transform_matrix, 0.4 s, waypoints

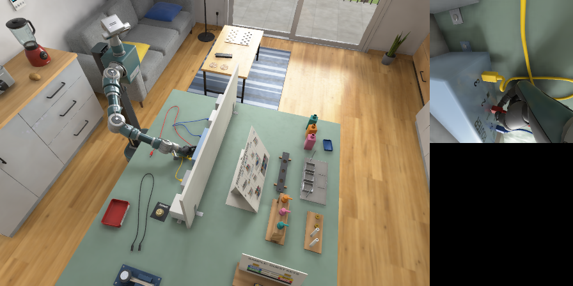R 668 -330 891, 68 73 -7, 0 -9 -100, 0, tips 14 37 124, 16 58 125, 6 43 71, -10 40 63, -21 40 56. Base. Camera 1097 -1253 2289, -18 57 -80, 96 29 -1
matrix: 0.730 -0.002 0.683 0.668 -0.681 -0.092 0.727 -0.330 0.061 -0.996 -0.068 0.891; gripper: 0.000; thumb: 0.014 0.037 0.124; index: 0.016 0.058 0.125; middle: 0.006 0.043 0.071; ring: -0.010 0.040 0.063; little: -0.021 0.040 0.056
base: 0.000 0.000 0.000

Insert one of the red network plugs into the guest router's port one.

matrix: 0.728 0.000 0.685 0.676 -0.682 -0.092 0.725 -0.328 0.063 -0.996 -0.067 0.893; thumb: 0.019 0.071 0.106; index: 0.022 0.026 0.107; middle: 0.006 0.044 0.065; ring: -0.010 0.041 0.057; little: -0.021 0.041 0.052
base: 0.000 0.000 -0.001
